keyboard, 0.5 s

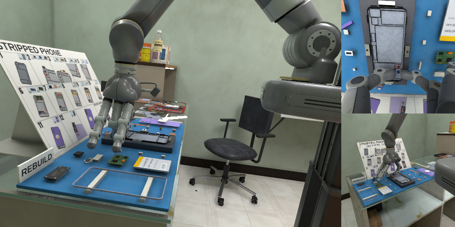R -125 205 599, 0 100 0, -12 0 -99, 10, tips 0 -17 158, 30 122 159, 0 15 160, -30 122 159. Base. Camera 240, 2 21 98, 100 -10 0

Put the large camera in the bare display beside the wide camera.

> r10 s10 k1 e17 z3 thumb 0 -2 0 index 0 2 -2 middle 0 2 0 ring 0 2 -2
